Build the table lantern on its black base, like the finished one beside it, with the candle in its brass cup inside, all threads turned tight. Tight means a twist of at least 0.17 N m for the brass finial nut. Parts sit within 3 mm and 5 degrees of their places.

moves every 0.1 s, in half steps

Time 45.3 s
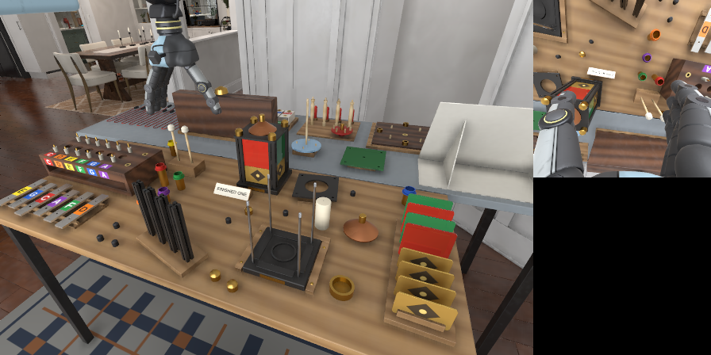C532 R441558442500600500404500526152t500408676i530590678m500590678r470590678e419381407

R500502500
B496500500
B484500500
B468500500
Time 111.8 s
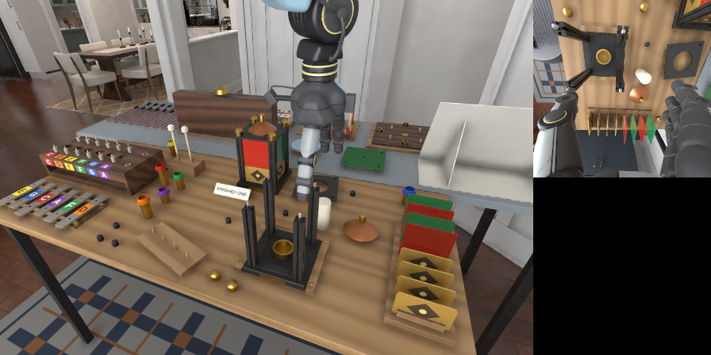C532 R523573380502600505538494592152t500411677i530590678m500588679r470590678e432449328

Rt500497499i500499500m500501500r500500499
R500498500t500503499i500496500m500496500r500496500
R500492498t500508500i500493500m500492500r500493500
R501486496t500509499i500491500m500490499r500491500
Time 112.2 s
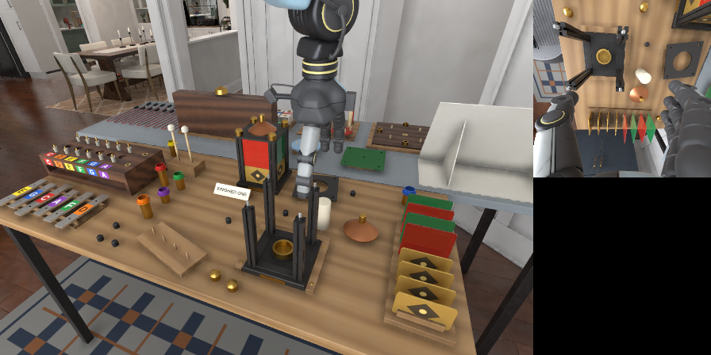C532 R523572380502600505538494592150t500412676i530586678m500585679r470586678e432448327

R503482493t500510500i500490500m500490500r500490500
R509482491t500509500i500490500m500490500r500490500
R512482488t500508500i500490500m500490500r500490500
R516484482t500507500i500490500m500489500r500490500
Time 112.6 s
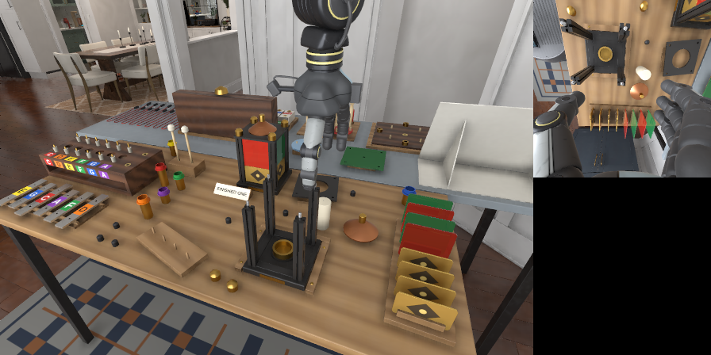C532 R525567377502600505538494592122t500424677i530571678m500570678r470571678e432447325

R517488477t500506499i500489500m500489500r500489500
R520490473t500507499i500489500m500489500r500489500
R524492472t500508500i500489500m500489500r500489500e505498493
R528494470502502500500t500509500i500489500m500489500r500489500
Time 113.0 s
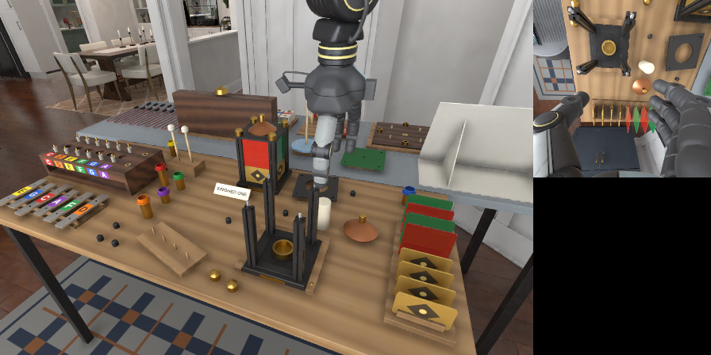C532 R529565372502600505538494592101t500432676i530558678m500556678r470558678e433446323

R528498468t500509500i500489500m500489500r500489500
R529500466t500510500i500489500m500489500r500489500
R527504466t500510500i500489500m500489500r500488500
R528506468t500510500i500488500m500489500r500488500
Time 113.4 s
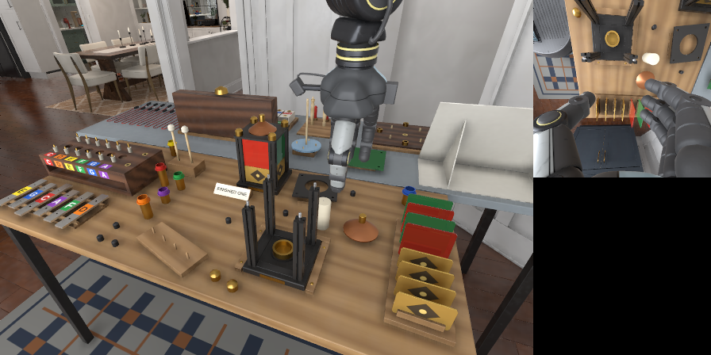C532 R534565366502600506539493592080t500441676i530546678m500545678r470546678e436446321

R527508466t500510500i500488500m500488500r500488500
R527508466t500510500i500488500m500488500r500489500
R527510466502502498500t500511500i500489500m500488500r500489500
R528510468t500511500i500489500m500489500r500489500
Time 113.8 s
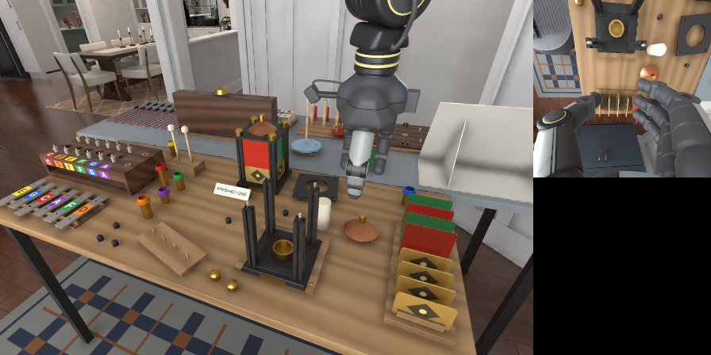C532 R540566359503600507540492591050t500454676i530530678m500528678r470530678e440446320

R527512466t500512500i500489500m500489500r500488500
R526514468t500512500i500489500m500494500r500489500
R526516468t500512500i500494500m500494500r500495500
R526516468t500512500i500496500m500496500r500496500
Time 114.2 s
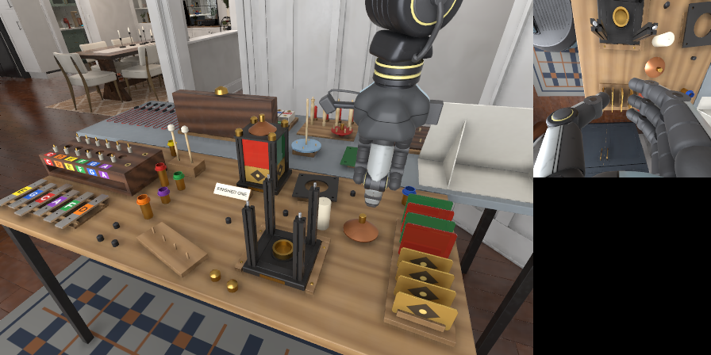C532 R545569352503600507540492591028t500468676i530519678m500519679r470520678e444447319

R528516468502502500500t500512500e518506501
R526518470t500502499
R526520470t500508497i500495498m500495498r500494498
R519516477t500503500i500499500m500499500r500499500
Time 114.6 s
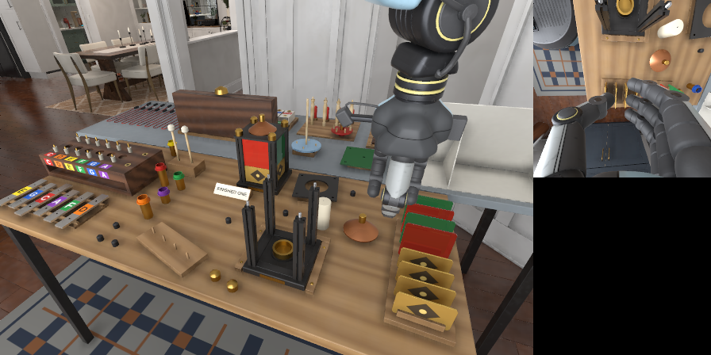C532 R550572347503600508540491591018t500475675i530517678m500517678r470517678e448449320

Rt500504500
Rt500503501
R498502500t500505498i500497499m500498499r500498499
Rt500512495i500493497m500494497r500494497
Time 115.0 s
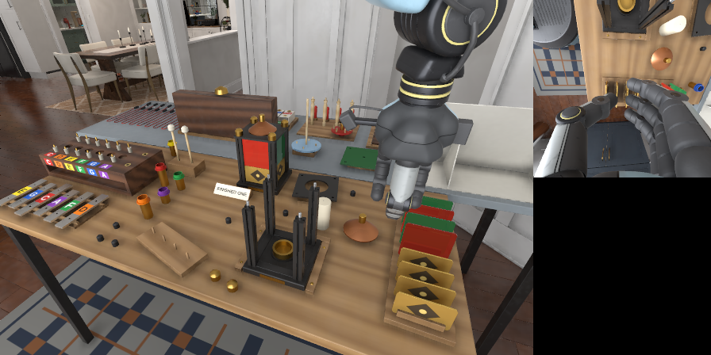C532 R551573345503600508540491591010t500481675i530515678m500515678r470515678e449449320

Rt500501501i500501500m500501500r500501500
hold
R505506493
R516514482
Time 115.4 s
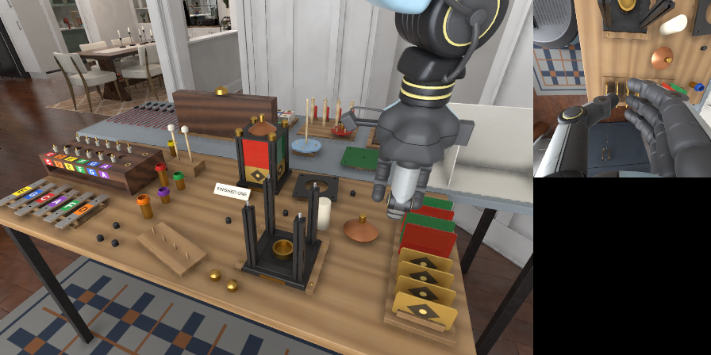C532 R552573345503600508540491591011t500482676i530516678m500516678r470516678e449449320

R522522473t500499500
R524526470502502500500
R522526473
R522528473
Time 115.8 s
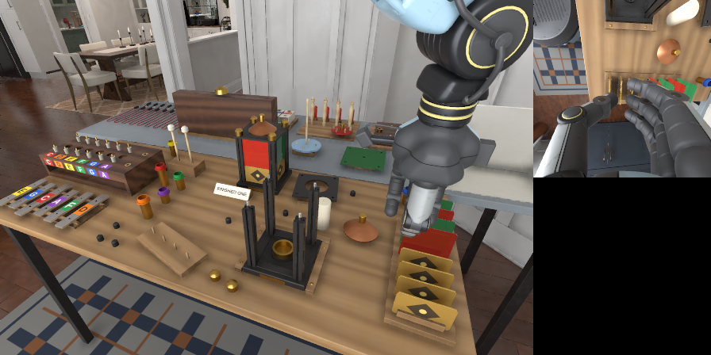C532 R556578339503600509541491591012t500481676i530517678m500517678r470517678e454451320

R523530475
R521532475
R519532477502502498500
R519534477
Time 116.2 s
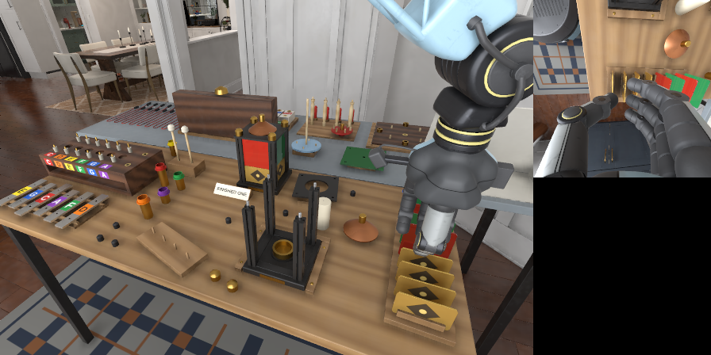C532 R560583335504600509541490590012t500481676i530517678m500517678r470517678e460454320

R517536477
R517536479
R514538484
R512538486e521516507
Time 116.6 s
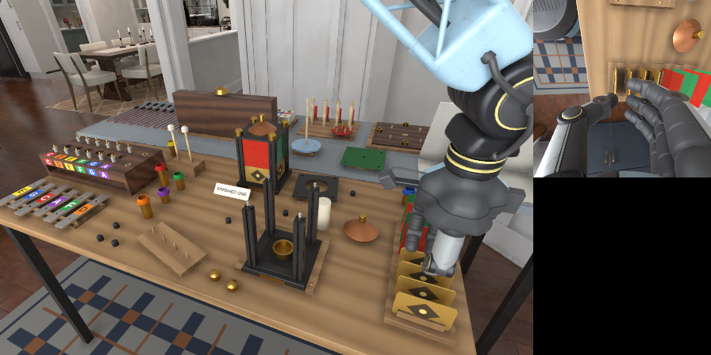C532 R564590331504599509542490590012t500481676i530517678m500517678r470517678e465457320

R508540489e518516510
R508538489
R505536491
R505532493
